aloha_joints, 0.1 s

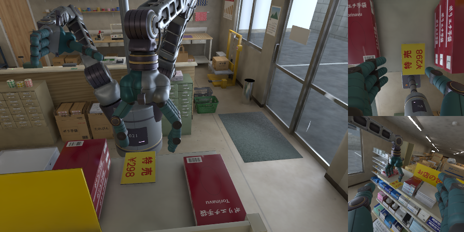R joints -9 -51 -14 147 53 27 -13, 435 -191 305, 85 51 -14, 53 -81 26, 202, tips 0 -119 232, 37 116 235, 0 116 235, -37 116 235. L joints -13 27 7 80 -25 72 111, 748 103 98, 16 -2 -99, -8 -100 1, 127, tips 0 79 232, 37 -76 235, 0 -76 235, -37 -76 235. Torso joints 475. Camera 1327 130 534, -85 9 -52, 11 99 -1
[-0.223, 0.474, 0.123, 1.395, -0.443, 1.255, 1.931, 0.63, 0.000, 0.079, 0.232, 0.037, -0.076, 0.235, 0.000, -0.076, 0.235, -0.037, -0.076, 0.235, -0.163, -0.885, -0.244, 2.564, 0.926, 0.468, -0.223, 1.00, 0.000, -0.119, 0.232, 0.037, 0.116, 0.235, 0.000, 0.116, 0.235, -0.037, 0.116, 0.235, 0.475]

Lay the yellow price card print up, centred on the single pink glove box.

[-0.238, 0.599, 0.111, 1.225, -0.428, 1.375, 1.933, 0.63, 0.000, 0.079, 0.232, 0.037, -0.077, 0.235, 0.000, -0.077, 0.235, -0.037, -0.077, 0.235, -0.163, -0.885, -0.246, 2.562, 0.923, 0.477, -0.222, 1.00, 0.000, -0.119, 0.232, 0.037, 0.116, 0.235, 0.000, 0.116, 0.235, -0.037, 0.116, 0.235, 0.475]
